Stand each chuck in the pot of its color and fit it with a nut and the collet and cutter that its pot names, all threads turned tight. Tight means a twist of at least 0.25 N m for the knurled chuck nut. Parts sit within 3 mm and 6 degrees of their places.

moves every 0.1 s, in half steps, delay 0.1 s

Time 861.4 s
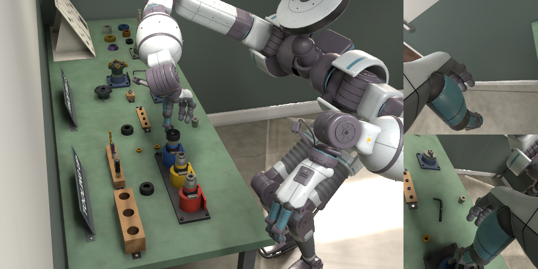C534 R486720590500600499552501585063t529515653i534598655m509598654e469638670 L557699454500600499564500577062t521483654i534401655m509401655e683682487

R542500464
R520500450t491498499
R496502446t492493500
R472504454t494489500
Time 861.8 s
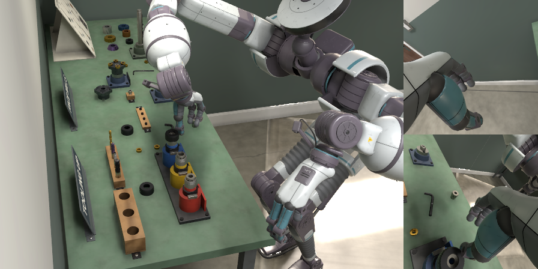C534 R493720582500600500552501586051t519528652i534598655m509598654e471636661 L558699454500600499564501577062t521483654i534401655m509401655e683682487

R457504466t499487501
R449502476t503487501
R453502483t507491501e500508489
R469500491t507495501e502500494
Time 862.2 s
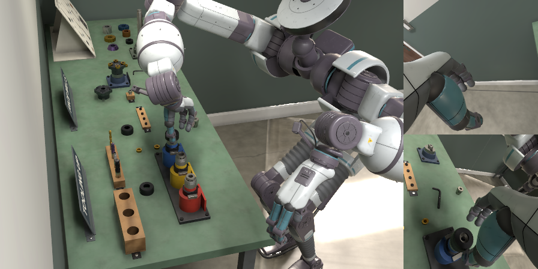C534 R484721576500600500552500586065t518513653i534598655m509598654e471639657 L557699454500600499564500577062t521483654i534401655m509401655e683682487

Rt504502500
Rt502505500
hold
R499500502
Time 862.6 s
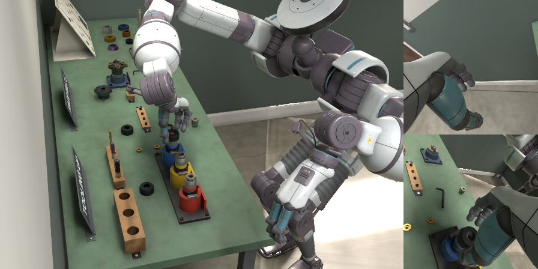C534 R483720576500600499552501586063t521515653i534598655m509598654e471639657 L558699454500600499564500577062t521483654i534401655m509401655e683682487

R498502516t500502500
R496502535
R495500545
R497500545
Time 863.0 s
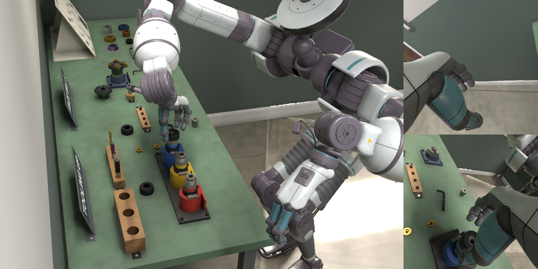C534 R482720581500600499552501586068t521510653i534598655m509598654e470639662 L557699454500600499564500577062t521483654i534401655m509401655e683682487

R513500547t500509500
R531500543t499511500e498490535
R548498526t496513500e504484518
R556498505t494509499
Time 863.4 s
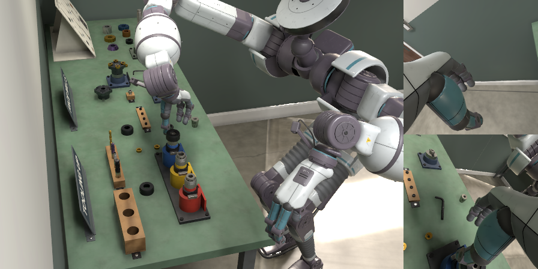C534 R485721589499600499553501585063t527515654i534598655m509599654e469638669 L557699454500600499564500577062t521483654i534401655m509401655e683682487

R550500478t491505499
R536500458t492500499
R512502447t495496500
R489502447t497494500
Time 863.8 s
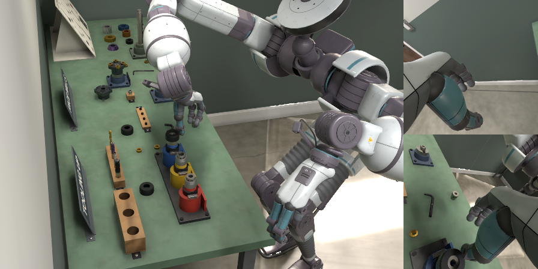C534 R494720584499600499552501585053t519525652i534598655m509599654e471636665 L558699454500600499564500577062t521483654i534401655m509401655e683682487

R466502458t500493501e504510465
R451502476t502492501e502506482
R448502503t504493501
R450500527t507495501
